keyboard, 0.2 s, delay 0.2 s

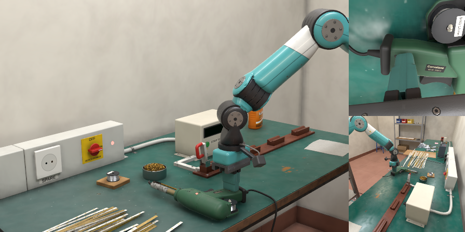R 141 509 1244, 0 100 0, -69 0 -72, 0. Camera 558, 0 25 97, 100 1 0

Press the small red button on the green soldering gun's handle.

> d1 r25 w5
